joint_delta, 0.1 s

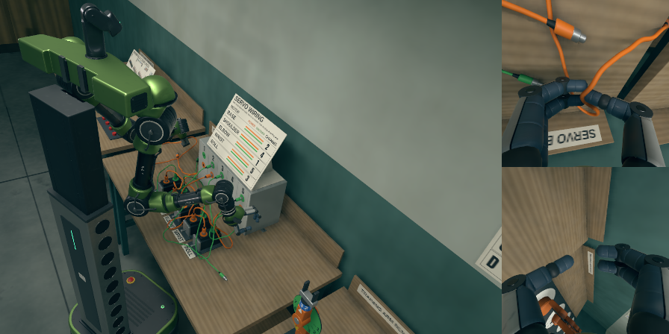R joints 58 -18 132 -1 -96 -30, 319 -532 235, 66 -50 -57, 57 -17 81, 30, tips 0 -24 129, 12 22 130, -12 23 130. L joints -3 29 50 -54 -56 -79, 727 270 74, 36 6 -93, 34 92 19, 0, tips 0 5 126, 12 -6 129, -12 -6 129. Torso joints 763. Base. Camera -678 -1087 1359, 69 42 -59, 59 -80 11

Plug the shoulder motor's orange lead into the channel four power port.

Rt500500500i500500500m500500500 L518506553561449397500t500485488i500514491m500515491 B500500500
